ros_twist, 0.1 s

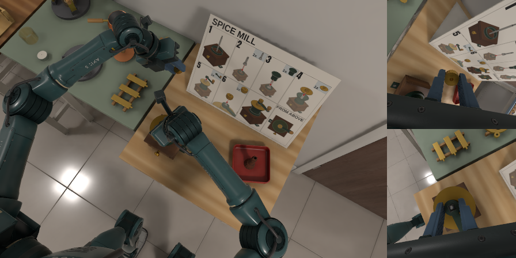R 484 110 174, 12 47 -87, 97 -25 0, 27. L 644 158 221, 30 -41 -86, 36 -79 50, 25. Base. Camera 304 -106 927, 27 17 -95, 52 -86 0

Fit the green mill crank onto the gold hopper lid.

right_twist: {linear: {x: 0.002, y: 0.001, z: -0.035}, angular: {x: 0.00, y: 0.00, z: 0.00}}
right_gripper: {position: 0.017}
left_twist: {linear: {x: 0.000, y: 0.000, z: 0.000}, angular: {x: 0.00, y: 0.00, z: 0.00}}
left_gripper: {position: 0.015}
cmd_vel: {linear: {x: 0.000, y: 0.000}, angular: {z: 0.00}}
